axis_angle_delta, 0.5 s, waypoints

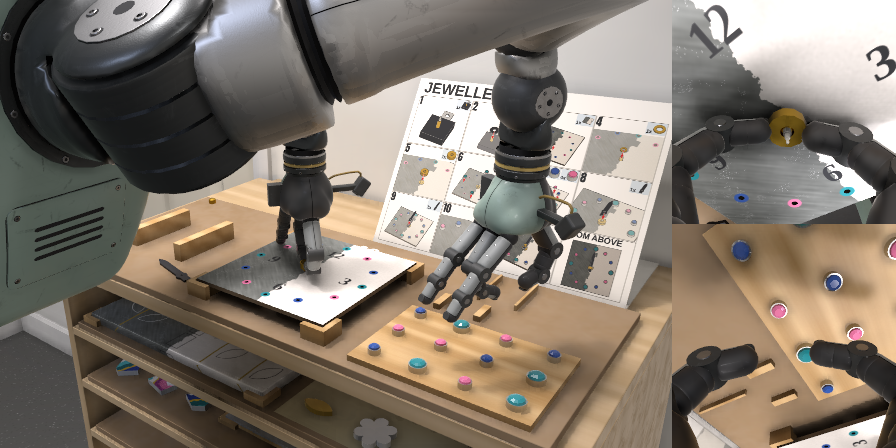R 490 -309 92, 0 1 -100, -91 42 0, 31, tips 0 -25 129, 23 102 129, 0 24 131, -23 102 129. L 497 3 41, -1 0 -100, -64 -77 1, 18, tips 0 20 128, 23 -103 129, 0 -16 130, -23 -99 132. Base. Camera -210 -577 465, 75 56 -36, 59 -80 -1

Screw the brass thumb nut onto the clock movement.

right position: 0.0 0.0 0.0; gripper: 3.1; thumb: 0.0 0.0 0.1; index: 0.0 0.0 0.0; middle: 0.0 0.0 0.0; ring: 0.0 0.0 0.0
left position: 0.1 0.0 -0.2; rotation: -0.01 -0.01 -1.00 34.6; gripper: 0.4; thumb: 0.0 -1.2 -0.6; index: 0.0 0.0 0.0; middle: 0.0 2.0 -1.2; ring: 0.0 -0.4 -0.4
base: 0.0 0.0 0.0
